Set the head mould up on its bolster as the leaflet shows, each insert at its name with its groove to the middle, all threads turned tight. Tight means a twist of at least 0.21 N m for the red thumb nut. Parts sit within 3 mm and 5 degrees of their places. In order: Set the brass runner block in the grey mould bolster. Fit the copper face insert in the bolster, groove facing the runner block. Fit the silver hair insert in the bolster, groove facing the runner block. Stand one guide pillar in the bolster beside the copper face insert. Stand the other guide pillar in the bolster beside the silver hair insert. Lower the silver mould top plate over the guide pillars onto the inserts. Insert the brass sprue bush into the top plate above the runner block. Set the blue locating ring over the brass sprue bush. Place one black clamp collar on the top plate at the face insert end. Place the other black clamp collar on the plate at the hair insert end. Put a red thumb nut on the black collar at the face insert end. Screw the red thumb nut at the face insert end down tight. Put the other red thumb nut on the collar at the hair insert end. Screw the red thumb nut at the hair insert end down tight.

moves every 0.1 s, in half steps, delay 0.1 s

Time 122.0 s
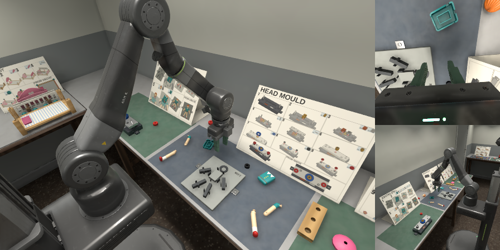C537 R527656403500600500573500569044e476521388

R594510444
R583512452500500500500
R556512469
R527510483
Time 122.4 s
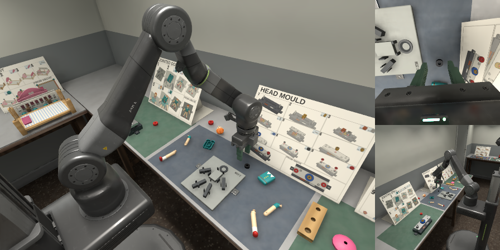C537 R544658393499600500572500569044e485527383

R511504492
R504500497
hold
hold
hold
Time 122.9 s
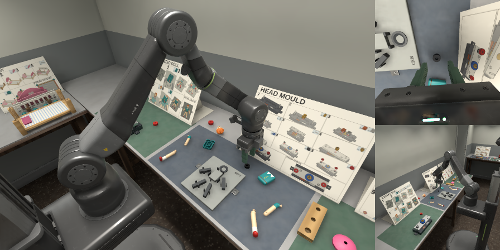C537 R547659392500600500572500569044e488529382

hold
R495498502
hold
hold
hold
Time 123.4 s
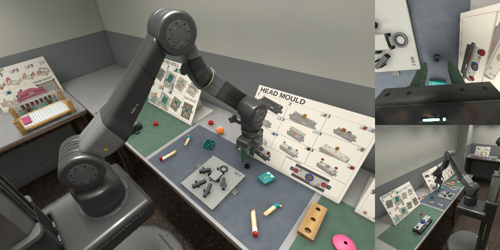C537 R547659392500600500572500569044e488529382

R498514499
R497530496
R497544496501500498500
R497548496
R498536499
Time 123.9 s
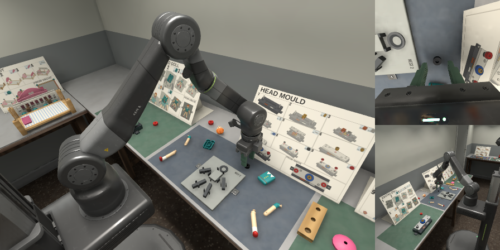C537 R547666391500600500572500569044e491533383

R500520500
R498506499
hold
R497498501
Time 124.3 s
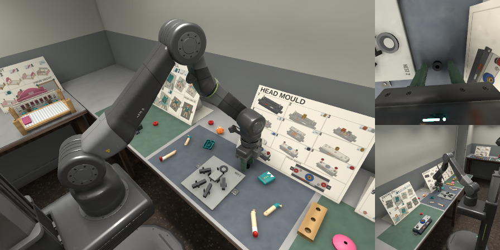C537 R547671391501600500572500569044e494536384

R497500501500500500460
R497500501500500500460
R498498499500500500460
hold
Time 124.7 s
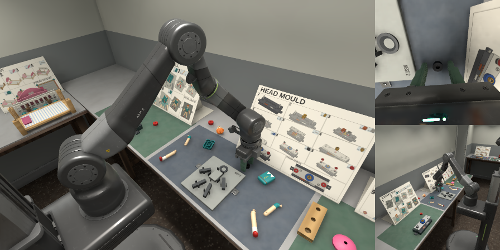C537 R547672391500600500572500569036e494537384

R498498499500500500475
hold
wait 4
R494484503
R485466507
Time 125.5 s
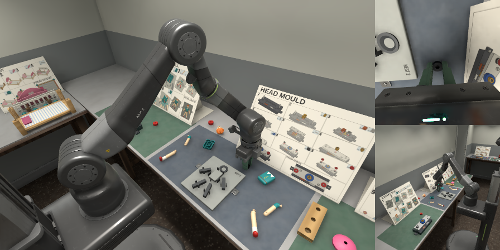C537 R546671391500600500572500569020e494537384

R468442517
R449426527
R429428539
R412444548
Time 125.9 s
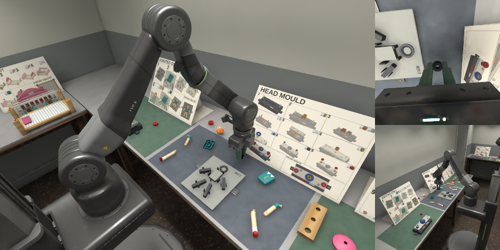C537 R536656397501600500573499569020e481524385

R403466556
R396484562
R393492562
R391494561
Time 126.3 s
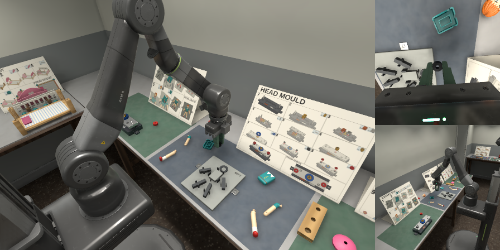C537 R516652409501600500572500569020e469517389

R390496563502502501500
R392498564
R392496564
R392496564
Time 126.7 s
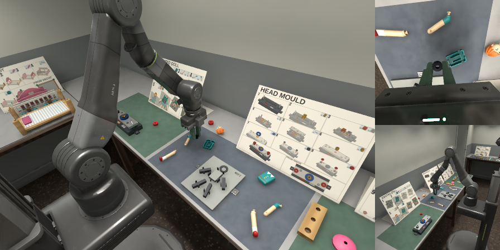C537 R492651423501600500573499568020e454513396

R392496564
R392496564
R391496561
R390494560
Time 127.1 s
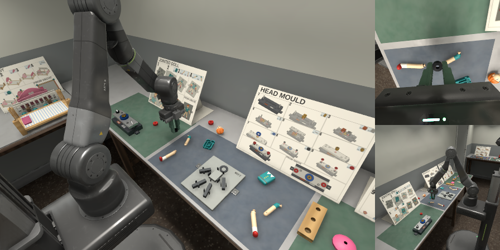C537 R468650437501600500573499568020e439511403

R390494560
R389494558
R389492558
R389492558
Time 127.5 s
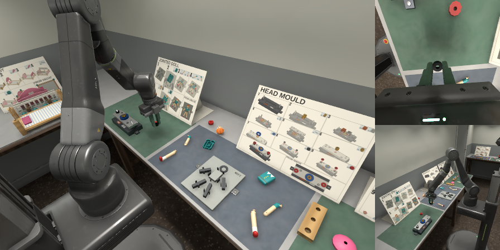C537 R444649450501600500573499568020e424511407

R389492558501498503500
R391494557
R402498551
R415504543
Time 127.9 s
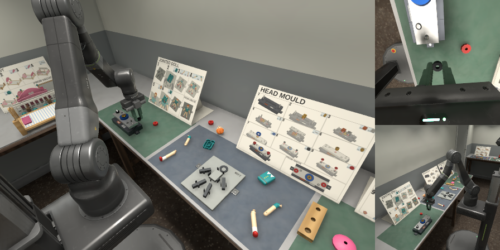C537 R419648463501600500573500569020e410513410

R443508528
R472510514
R490506506
hold
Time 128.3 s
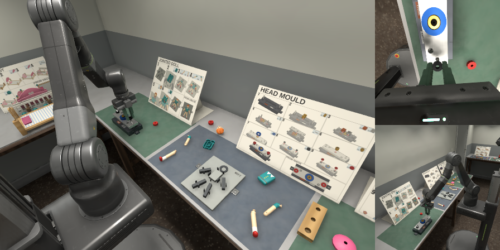C537 R408650468500600500572500569020e402516413

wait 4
R502500496
hold
hold
hold
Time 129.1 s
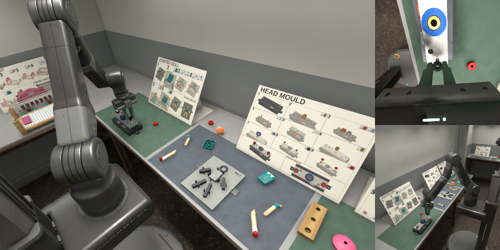C537 R408650468500600500572500569020e402516414

R501500498
R501504498
R501508498
R501508498
R502508496
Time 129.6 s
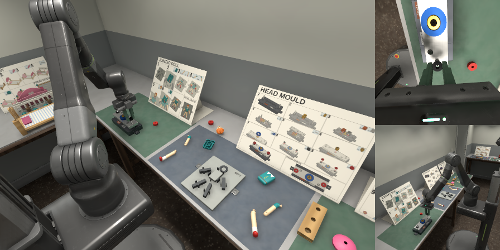C537 R409652468500600500572500569020e402517415

R502508496
R501508498
R501508498
R501508498
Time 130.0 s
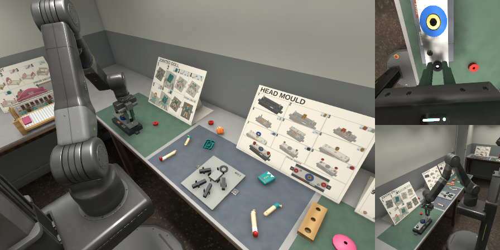C537 R409654468500600500572500569020e402518416

R501508498
R501510498
R501510498
R499508497
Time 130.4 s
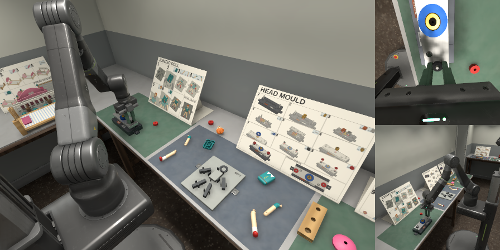C537 R409656468500600500572500569020e402520417

R499508497
R501506498
hold
hold
